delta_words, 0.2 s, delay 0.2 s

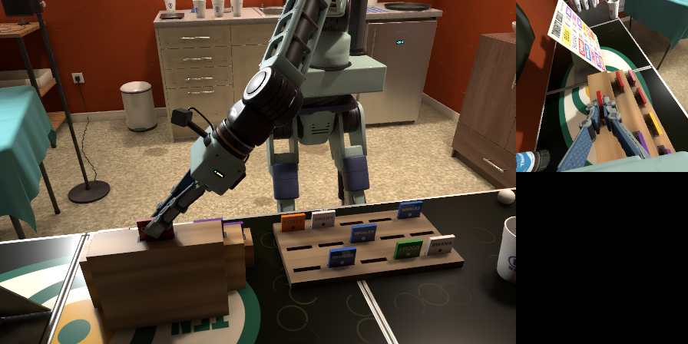R -172 383 500, -68 72 -11, -16 0 99, 8. Base. Camera 596, -1 50 87, 100 2 0

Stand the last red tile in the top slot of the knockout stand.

R down 1 open 15
